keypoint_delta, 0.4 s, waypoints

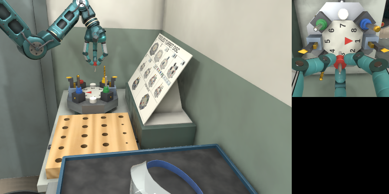R -213 305 1016, -4 100 -2, -95 -3 31, 15, tips 0 -17 152, 13 8 152, -13 8 152. Base. Camera 1387, 3 42 91, 100 -6 0

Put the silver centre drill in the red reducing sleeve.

R414536551495498507521501497t500512494i484491490m515491491 B500500500
